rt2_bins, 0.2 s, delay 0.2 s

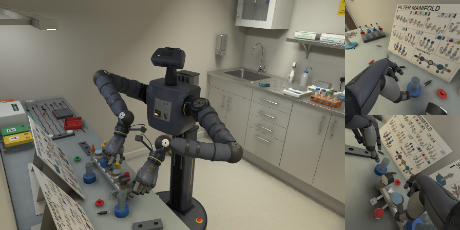R 560 117 121, 2 1 -100, 97 25 2, 29, tips 15 17 109, 16 77 110, 6 44 74, -10 40 66, -21 39 59. L 621 279 114, 35 -42 -84, -77 -64 0, 32, tips 15 -15 124, 15 -79 126, 7 -43 74, -10 -40 66, -21 -39 59. Base. Camera 1217 929 793, -73 -57 -38, -63 78 4

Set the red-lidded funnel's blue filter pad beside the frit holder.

0 128 128 119 128 128 128 177 128 128 128 128 128 128 128 128 128 128 128 128 128 128 128 128 128 128 128 128 128 171 128 128 128 128 128 128 128 128 128 128 128 128 128 128 128 128 128 128
